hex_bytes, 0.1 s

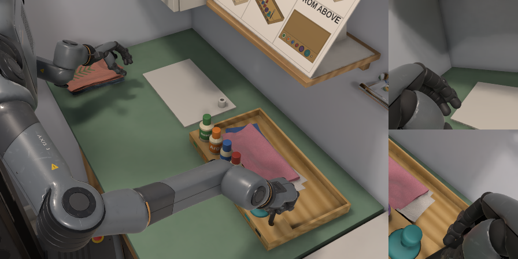R 187 884 650, 6 100 8, 84 -9 54, 1, tips 18 38 123, 24 58 124, 6 53 124, -14 43 56. L -234 855 1201, 53 84 11, -21 26 -94, 30, tips 17 -23 124, 26 -70 125, 6 -71 124, -13 -40 67. Camera 991, -1 69 72, 100 1 0

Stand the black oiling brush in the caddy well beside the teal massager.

7FE7FC7E2800800800FFF800800800800800800800800800800800800800800800800800800AE0800800800800800800800800800800800800
